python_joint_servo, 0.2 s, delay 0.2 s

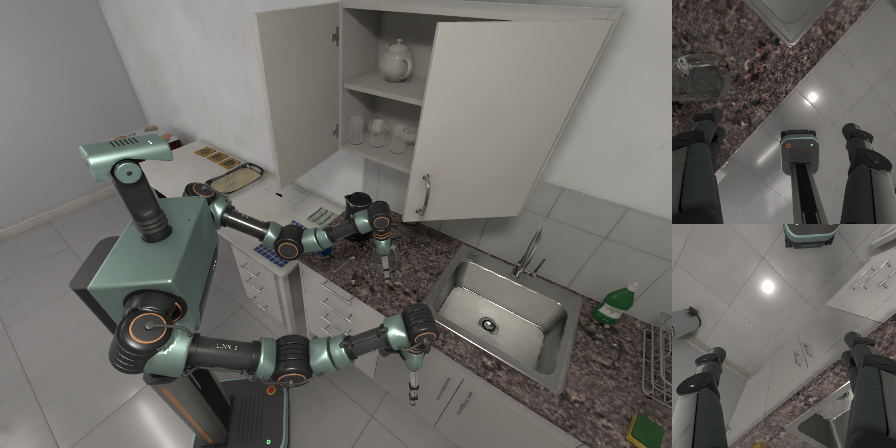R joints 57 0 59 0 -116 -90, 657 -238 1162, 0 0 -100, 0 100 0, 126, tips 0 -75 146, 12 74 147, -12 74 147. L joints 58 -13 60 -9 -109 91, 682 130 1190, 16 1 -99, -9 -100 -2, 126, tips 0 75 145, 12 -74 147, -12 -74 147. Torso joints 890. Camera 430 -591 2010, 8 76 -65, 99 -11 0
right.servo_j([0.992, 0.000, 1.028, 0.000, -2.018, -1.570])
right.gripper.move(0.126)
right.move_thumb(0.000, -0.075, 0.146)
right.move_index(0.012, 0.074, 0.147)
right.move_middle(-0.012, 0.074, 0.147)
left.servo_j([1.010, -0.220, 1.054, -0.163, -1.910, 1.591])
left.gripper.move(0.126)
left.move_thumb(0.000, 0.075, 0.145)
left.move_index(0.012, -0.074, 0.147)
left.move_middle(-0.012, -0.074, 0.147)
torso.move(0.890)

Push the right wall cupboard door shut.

right.servo_j([0.991, 0.000, 1.029, 0.000, -2.019, -1.570])
left.servo_j([1.180, -0.307, 0.977, -0.179, -1.931, 1.605])
